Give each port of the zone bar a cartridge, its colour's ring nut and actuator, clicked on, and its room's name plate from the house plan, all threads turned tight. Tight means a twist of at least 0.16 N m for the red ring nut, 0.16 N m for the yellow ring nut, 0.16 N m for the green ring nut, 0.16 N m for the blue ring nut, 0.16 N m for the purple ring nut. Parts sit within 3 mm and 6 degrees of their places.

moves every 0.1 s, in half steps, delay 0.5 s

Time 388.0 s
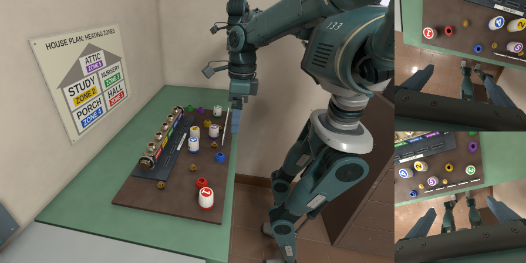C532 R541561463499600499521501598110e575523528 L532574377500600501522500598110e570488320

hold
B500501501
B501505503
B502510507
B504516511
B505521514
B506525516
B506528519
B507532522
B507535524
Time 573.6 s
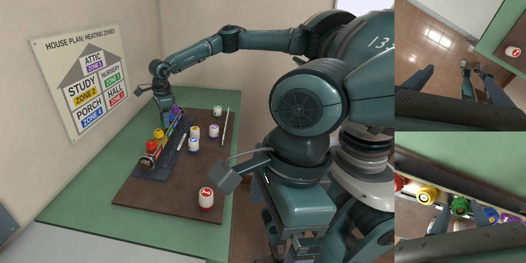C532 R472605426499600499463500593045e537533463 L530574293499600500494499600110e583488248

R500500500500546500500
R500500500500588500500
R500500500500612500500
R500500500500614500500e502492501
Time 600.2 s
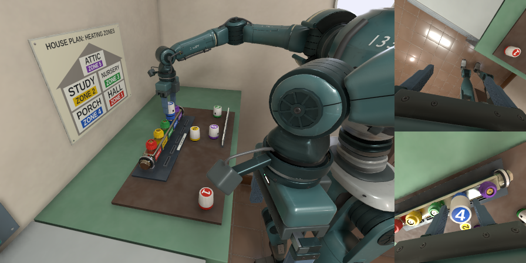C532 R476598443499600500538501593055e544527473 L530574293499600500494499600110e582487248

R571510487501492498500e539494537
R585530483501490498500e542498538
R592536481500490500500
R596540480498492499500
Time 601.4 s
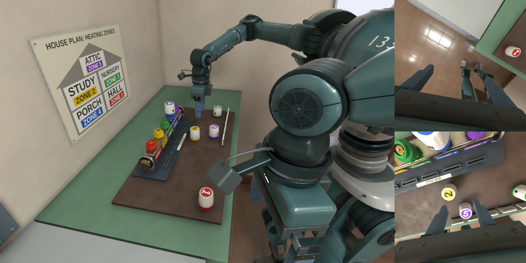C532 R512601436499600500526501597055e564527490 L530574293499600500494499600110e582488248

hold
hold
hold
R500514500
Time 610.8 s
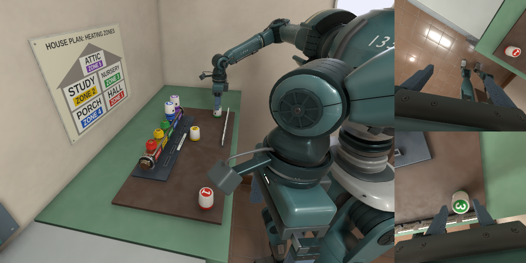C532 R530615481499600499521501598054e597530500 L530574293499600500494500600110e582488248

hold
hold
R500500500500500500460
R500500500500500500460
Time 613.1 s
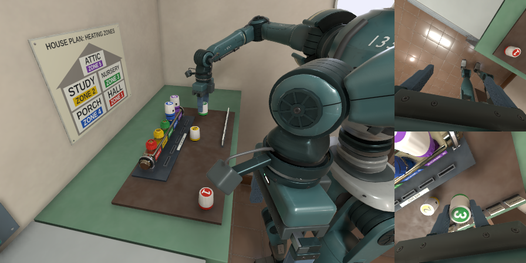C532 R508601449500600500553500585041e568527492 L530574293499600500494500600110e582487248

R406476460499522502500
R408488471499514502500
R422500482
R447512490
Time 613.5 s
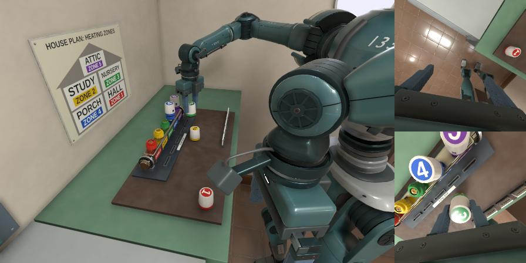C532 R494593434500600500572500570041e551523480 L530574293499600500494500600110e583488248

R473520498
R493518502
R499508502500500500500
hold
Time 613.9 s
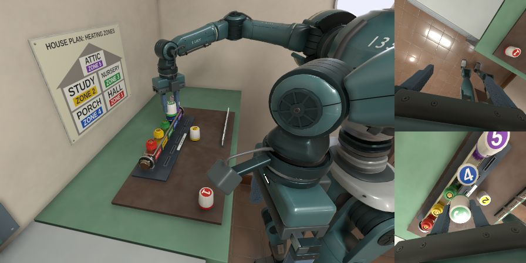C532 R476590427500600499579501561041e539523466 L530574293499600500494500600110e583488248

hold
hold
R502506501
R502512501497500501500
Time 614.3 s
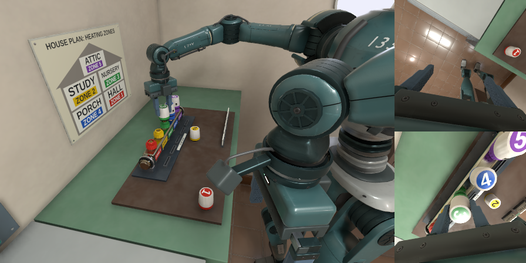C532 R472593426499600499579501561041e537525463 L530574293499600500494500600110e582488248

R502516501
R500516500
R500518500
R500520500
R500520500
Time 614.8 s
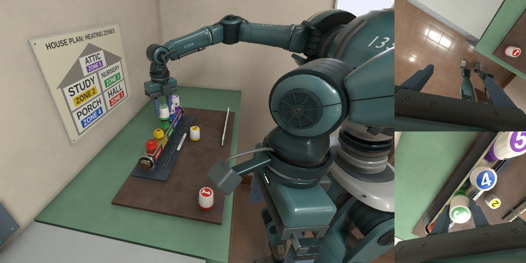C532 R472594426499600499579501561041e537525464 L530574293499600500494499600110e582488248

R500524500
R500532500
R502538501
R502540501
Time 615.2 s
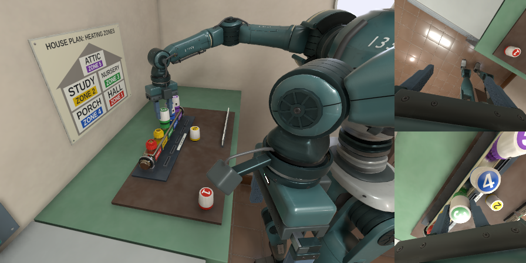C532 R472597426499600498579502561041e537527464 L530574293499600500494499600110e582488248

R502536501
R502520501
R502504501
R502500501
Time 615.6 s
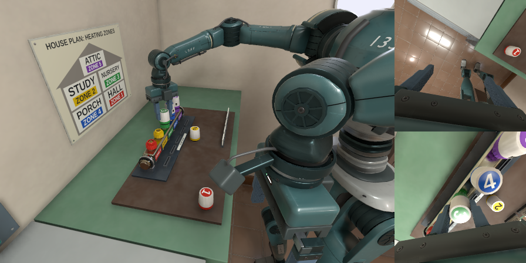C532 R472597426498600499579502561041e537528463 L531574293499600501494499600110e582488248

hold
hold
hold
R502500501500500500513
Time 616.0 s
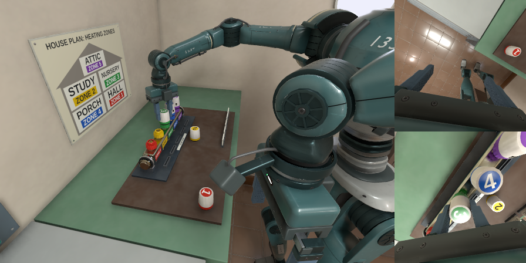C532 R472598426498600499579502561041e537527464 L531574293499600500494499600110e582488248

hold
hold
hold
R498500499
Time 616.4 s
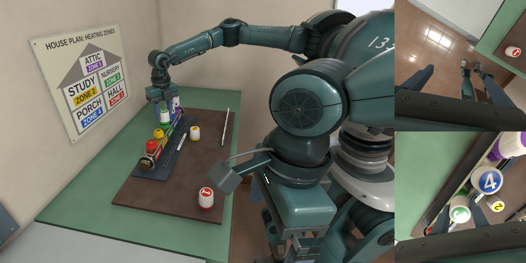C532 R472598426498600499579502561041e537527464 L530574293499600500494499600110e583488248

hold
hold
hold
R500480500
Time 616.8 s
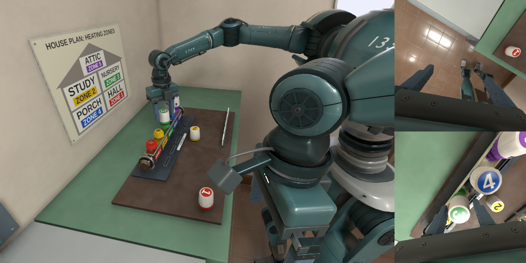C532 R473598426498600499579502561054e537527464 L530574293499600500494499600110e583488248

R500458500500498500500
R504440499500488500500
R515440500501474498500
R536466505501458498500e521478527
R558504510501446498500e529494541
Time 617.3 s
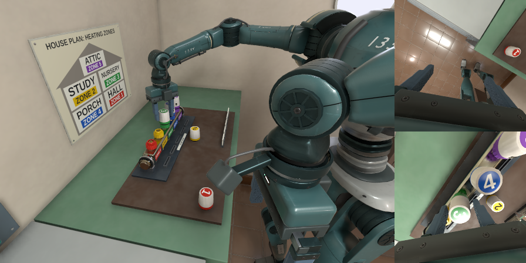C532 R472597426498600499579502561054e537527464 L530574293499600500494499600110e583488248

R574538513500442500500e537508549
R582556511500444500500
R587564510500452500500
R582568511501464498500
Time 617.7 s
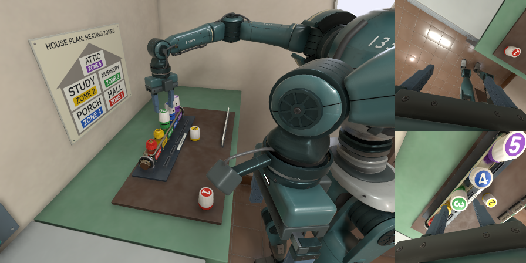C532 R474586426499600499571502571054e540522467 L530574293499600500494499600110e582488248

R562564509501482498500
R544560506500494500500
R522546503
R508530500
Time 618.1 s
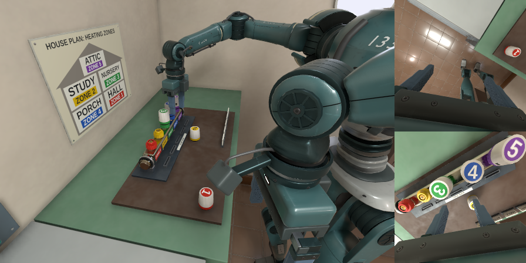C532 R490594429499600499537501593054e548525478 L530574293499600500494499600110e582488248

R500514500
hold
hold
hold
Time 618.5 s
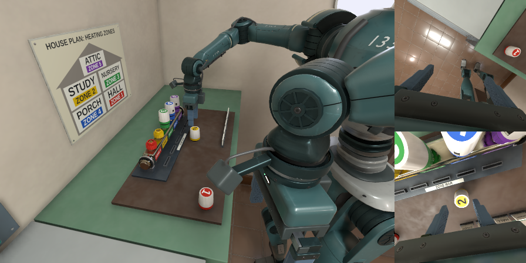C532 R502607430499600499525501597054e553529482 L530574293499600500494499600110e582488248

R500514500
R500532500
R500544500
R498542499
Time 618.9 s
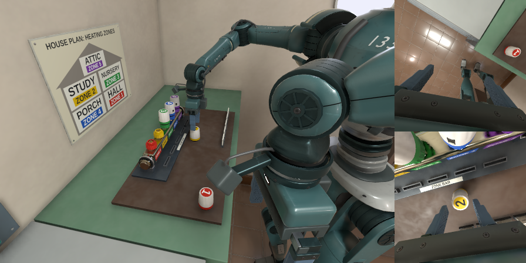C532 R502610430499600499526501597054e552530482 L530574293499600500494499600110e582488248

R500532500e490506491
R500522500
hold
hold
R500500500
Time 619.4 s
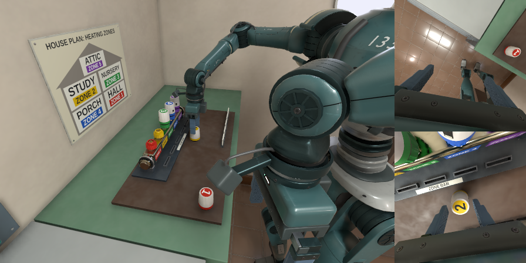C532 R502616430499600499526501597054e551533480 L530574293499600500494500600110e582488248

hold
R500500500500500500460
R500500500500500500460
R500500500500500500460
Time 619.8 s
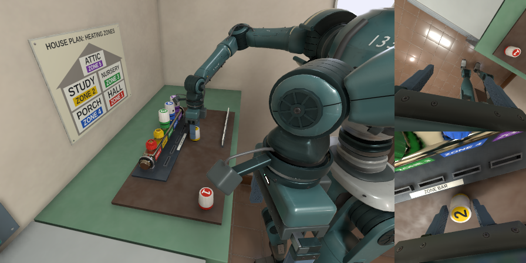C532 R502620430499600499526501597054e550533479 L530574293499600500494500600110e582487248

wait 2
R500500500500500500460
R500500500500500500490
R500500500500500500490
R499496497500500500490
R496482492
R490462484500502500500
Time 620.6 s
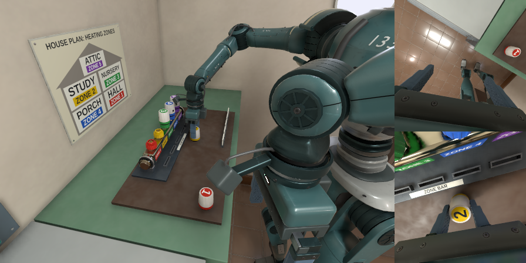C532 R502620430499600499526501597041e550533479 L530574293499600500494500600110e582487248

R479440468500512500500
R467426452500524500500
R460424441501540498500
R455426438501554498500
R445430441500560500500
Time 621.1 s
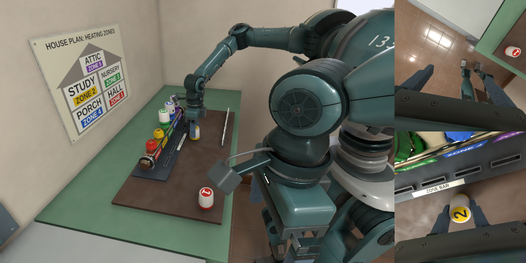C532 R501617429499600499526501596041e550532479 L530574293499600500494500600110e582487248

R435436448501558503500
R422448463499548502500
R414466479500534500500
R416486493500520500500
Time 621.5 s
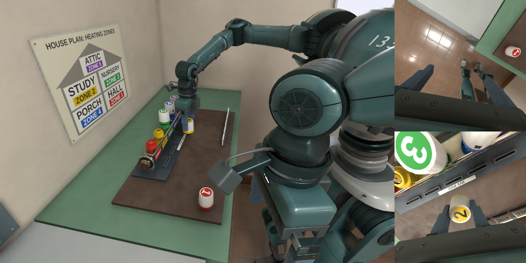C532 R494601418500600499551500586041e543527472 L530574293499600500494500600110e582487248

R434504498
R462516501
R485520502
R497514501
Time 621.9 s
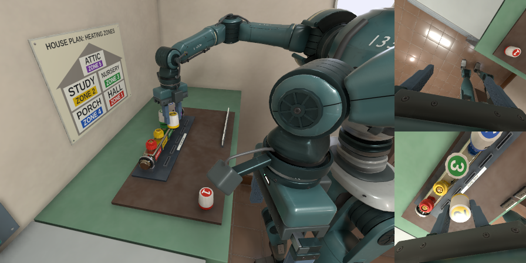C532 R478590409500600499578500563040e534524459 L530574293499600500494500600110e582487248

hold
hold
hold
R500504500
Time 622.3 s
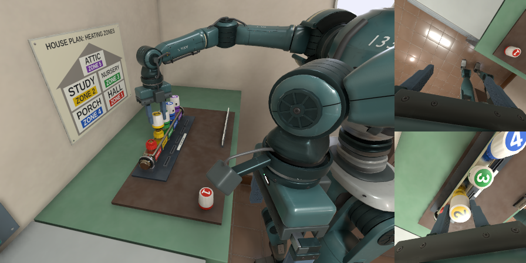C532 R469592409500600499580501561040e531527451 L530574293499600500494500600110e582487248

R500510500499500502500e500496500
R500514500
R500514500
R500516500
R500520500
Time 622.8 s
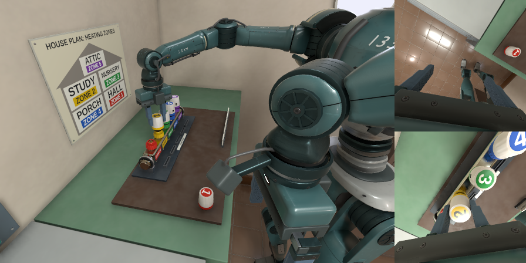C532 R469593409499600499579501561040e531527451 L530574293499600500494500600110e582487248

R500520500
R500524500
R500532500
R500538500
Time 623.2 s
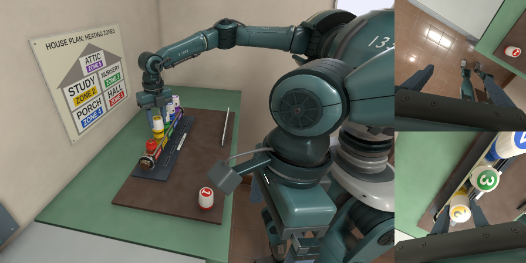C532 R469596409499600499579502561040e531527451 L530574293499600500494500600110e582488248

R501540503
R501538503
R501522503
R500504500
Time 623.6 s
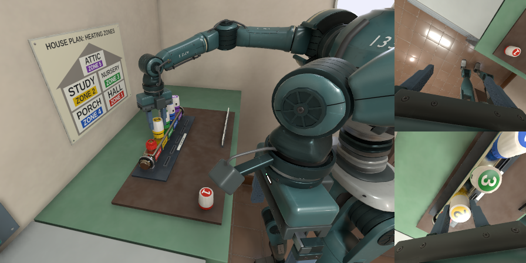C532 R469597409498600499580502561040e530528450 L531574293499600501494499600110e582488248

R500500500
hold
hold
hold
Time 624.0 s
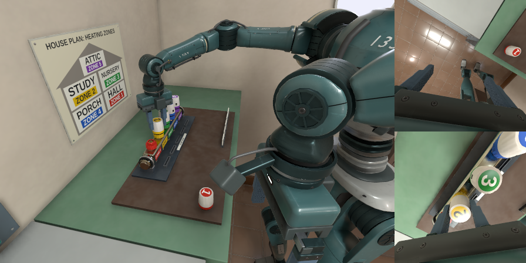C532 R469597409498600499579502561040e530528451 L531574293499600501494499600110e582488248

R500500500500500500514
hold
hold
hold
hold
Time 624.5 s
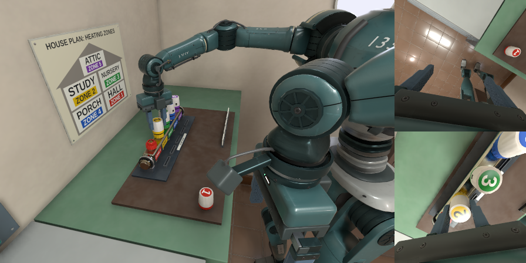C532 R469597409498600499579502561040e531528451 L530574293499600500494500600110e582488248

hold
R508490488
R519480474500498500500
R535484450500492500500
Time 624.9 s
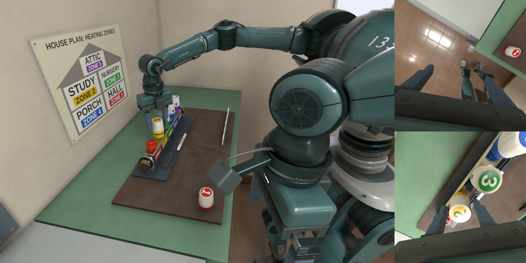C532 R469597409498600499580502561054e531528451 L530574293499600500494499600110e582488248

R547496429500486500500
R556508415500476500500
R557514413501468498500
R559518414501464498500
R559516414500464500500
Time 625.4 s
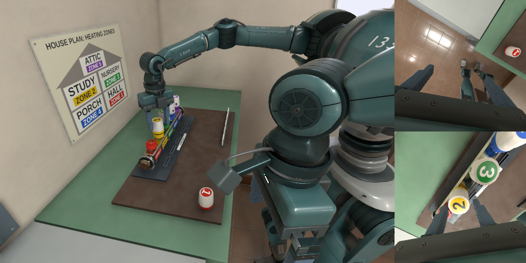C532 R472595404498600499578502562054e531526451 L530574293499600500494499600110e582488248

R559516414500464500500
R559518412499464497500
R557518411499464497500e489504440
R557518413500466500500
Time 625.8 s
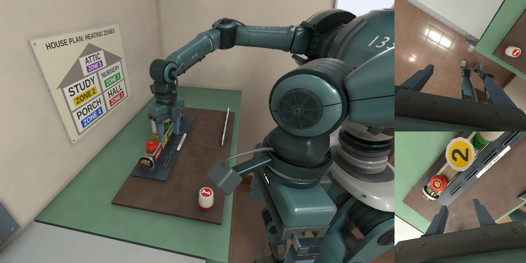C532 R484597386499600500563501577054e529527445 L530574293499600500494500600110e582488248

R556518415500472500500
R557522417500480500500
R548526427500488500500
R539530443
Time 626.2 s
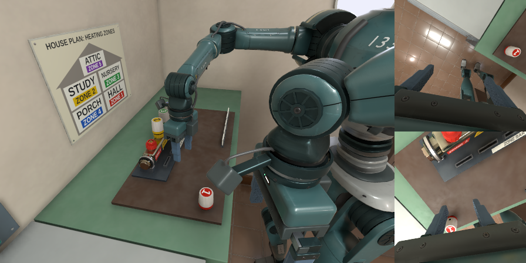C532 R497601367500600499541501591054e526528435 L530574293499600500494500600110e582488248

R520526469
R507522490
hold
R500504500
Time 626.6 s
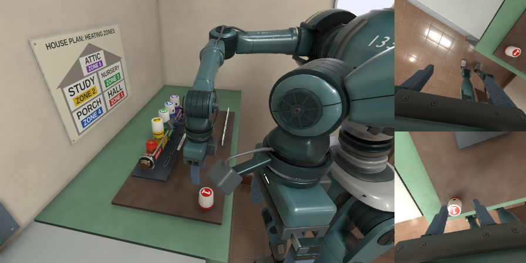C532 R508605350500600500526500597054e525531421 L530574293499600500494500600110e582488248

hold
hold
R500516500
R500532500
